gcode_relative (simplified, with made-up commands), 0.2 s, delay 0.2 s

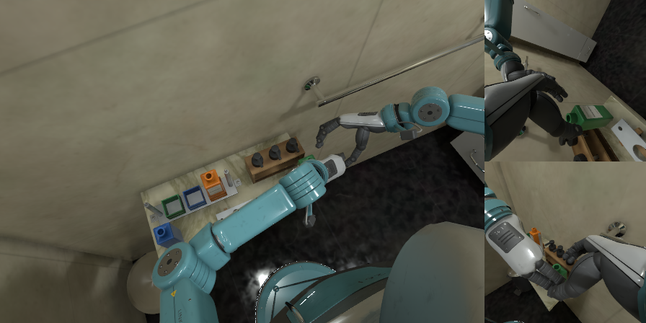R 391 -189 186, -25 59 -77, 92 38 0, 67, tips 15 6 124, 21 87 126, 4 88 125. L 380 -139 152, 43 -2 -90, 6 100 0, 66, tips 15 -6 124, 21 -88 125, 4 -87 125. Base. Camera 192 111 859, 39 -11 -92, -44 -90 -7

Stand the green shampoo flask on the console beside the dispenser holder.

T2 G91 G1 X5.0 Y-0.4 Z-11.9 A0.0 B0.0 C0.0 S66.3
